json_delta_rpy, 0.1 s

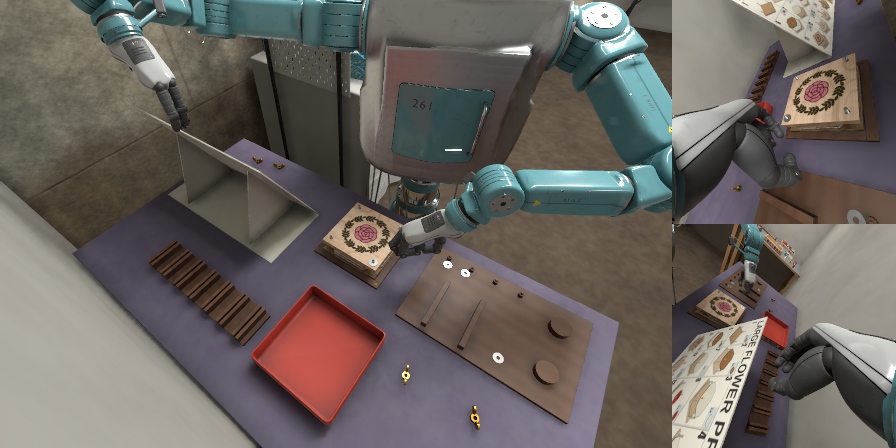R 380 -491 324, 0 0 -100, 61 79 0, 19, tips 15 30 124, 21 64 126, 4 64 125. L 414 -5 75, 0 0 -100, -33 95 0, 17, tips 17 -24 107, 17 -69 108, 6 -43 74. Base. Camera 830 -54 656, -61 -18 -77, -25 97 -3

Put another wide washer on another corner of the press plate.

{"right": {"grip": 0.20}, "left": {"position": {"x": -4.0, "y": 19.2, "z": -4.3}, "rotation": {"roll": 0.0, "pitch": -0.1, "yaw": -4.0}}}
